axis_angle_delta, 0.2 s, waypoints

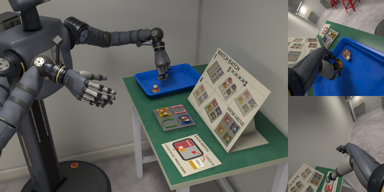R 513 -167 395, 66 65 -38, 72 -70 5, 96, tips 15 -12 123, 21 106 124, 4 106 125, -13 107 122, -28 104 102. L 396 476 69, 14 7 -99, -51 86 -1, 20, tips 15 -23 124, 15 -71 125, 7 -43 66, -9 -40 59, -21 -40 53. Base. Camera 1053 -898 933, -41 73 -54, 88 47 -4

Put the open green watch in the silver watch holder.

right position: 0.1 0.0 0.0
left position: 3.0 -4.8 1.4; rotation: 0.16 -0.19 -0.97 13.5; gripper: 0.5; thumb: 0.1 -0.9 -0.1; index: 0.1 0.9 -0.2; middle: 0.0 0.0 -0.2; ring: -0.1 -0.1 -0.1; little: 0.0 -0.1 -0.2
base: 0.0 0.0 0.0
